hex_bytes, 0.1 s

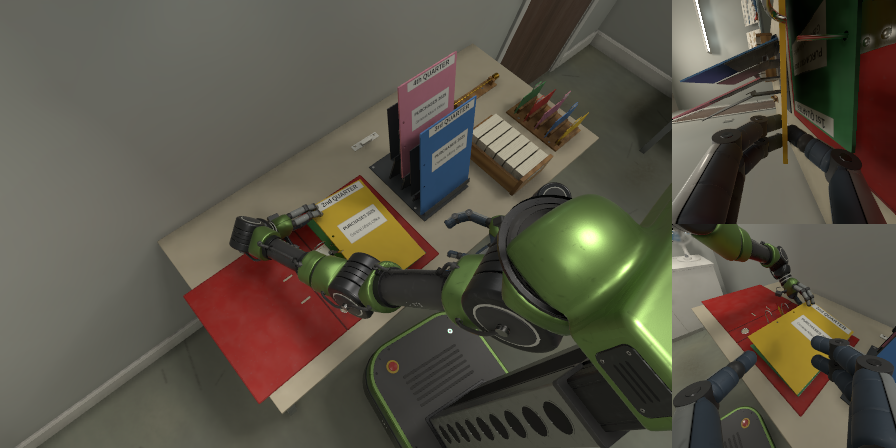R 336 942 465, -90 43 9, 3 -14 99, 59, tips 0 -39 145, 12 37 147, -12 37 146. L 0 1072 599, 82 18 55, -25 97 5, 0, tips 0 9 144, 12 -8 146, -12 -5 145. Base. Camera 1922, 5 88 47, 100 -5 0

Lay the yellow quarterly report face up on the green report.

80080080080080080086180080080080080080080080080080380480A82B7F8815FFF800800800800800800800800800800800800
